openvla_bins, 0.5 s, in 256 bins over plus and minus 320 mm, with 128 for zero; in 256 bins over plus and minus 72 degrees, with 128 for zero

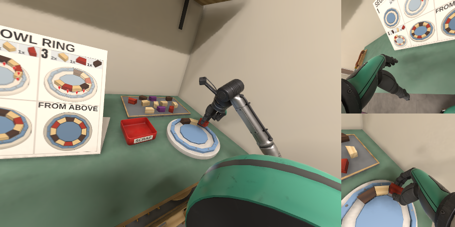R 163 34 555, -40 74 54, 59 -25 77, 22, tips 14 27 124, 24 64 126, 6 65 125, -10 43 56, -22 42 51. L -358 104 30, -25 84 48, 75 48 -45, 96, tips 15 12 123, 21 -106 124, 4 -106 125, -13 -107 122, -28 -104 102. Base. Head -52 18. Camera 314, 25 -84 -48

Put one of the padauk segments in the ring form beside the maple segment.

126 133 130 128 129 128 19 128 129 128 128 128 128 128 128 128 128 128 128 128 128 128 128 128 128 128 128 128 255 128 128 128 128 128 128 128 128 128 128 128 128 128 128 128 128 128 128 128 128
